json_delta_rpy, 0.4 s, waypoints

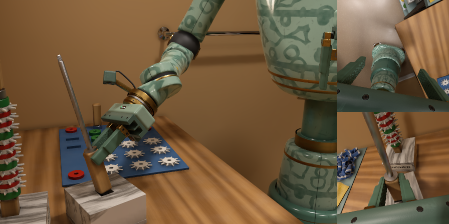R 453 -448 135, 72 -39 -57, -58 -80 -18, 26. L 349 4 282, 0 0 -100, -1 -100 0, 110. Base. Camera 977 -145 393, -92 -28 -28, -29 96 1

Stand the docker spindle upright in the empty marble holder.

{"right": {"position": {"x": -2.2, "y": 11.3, "z": -6.2}, "rotation": {"roll": -9.4, "pitch": -1.9, "yaw": 0.1}, "grip": 0.00}, "left": {"position": {"x": 0.3, "y": 0.1, "z": -0.1}}, "base": {"forward": 0.1, "left": 0.0, "turn_left": 0.0}}
